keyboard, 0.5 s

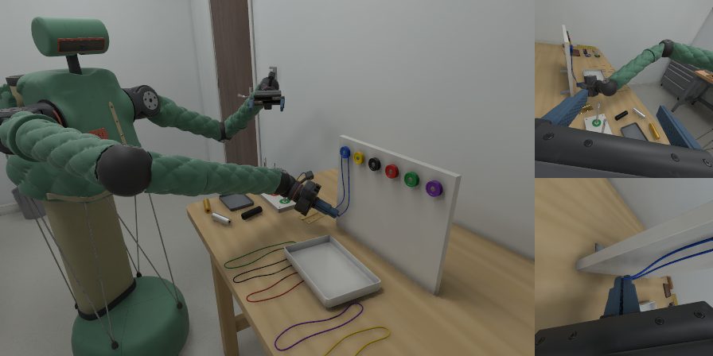R 186 515 911, 83 39 -40, 25 -90 -36, 2. L -16 247 1289, -7 26 -96, -100 -1 7, 110. Camera 585, -2 39 92, 100 5 0

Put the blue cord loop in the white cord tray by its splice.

R> a55 r71 s29 i3 q1 j6 x2 L> a1
